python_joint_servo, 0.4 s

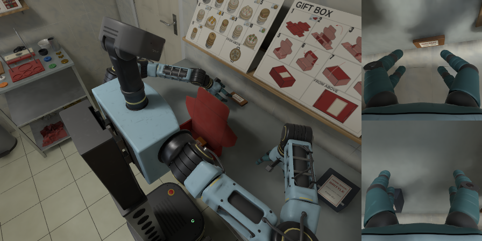R joints 34 85 -34 125 87 -92 -53, 366 -347 973, 1 0 -100, 0 100 0, 112, tips 19 -66 131, 19 66 131, -19 66 131, -19 -67 131. L joints 55 46 -72 106 33 -55 -41, 581 129 916, 68 -22 -70, 31 95 0, 68, tips 19 42 131, 19 -42 131, -19 -42 131, -19 42 131. Torso joints 712. Base. Camera -107 -463 1703, 36 56 -75, 80 -60 -6
right.servo_j([0.592, 1.491, -0.594, 2.179, 1.514, -1.607, -0.917])
right.gripper.move(0.112)
right.move_thumb(0.019, -0.066, 0.131)
right.move_index(0.019, 0.066, 0.131)
right.move_middle(-0.019, 0.066, 0.131)
right.move_ring(-0.019, -0.067, 0.131)
left.servo_j([0.966, 0.810, -1.260, 1.849, 0.579, -0.955, -0.720])
left.gripper.move(0.068)
left.move_thumb(0.019, 0.042, 0.131)
left.move_index(0.019, -0.042, 0.131)
left.move_middle(-0.019, -0.042, 0.131)
left.move_ring(-0.019, 0.042, 0.131)
torso.move(0.712)
base.move(0.000, 0.000, 0.000)

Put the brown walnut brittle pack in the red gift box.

right.servo_j([0.584, 1.536, -0.592, 2.210, 1.536, -1.575, -0.910])
right.move_ring(-0.019, -0.066, 0.131)
left.servo_j([0.962, 0.828, -1.257, 1.885, 0.566, -0.968, -0.703])
left.gripper.move(0.069)
base.move(0.040, 0.000, 0.001)
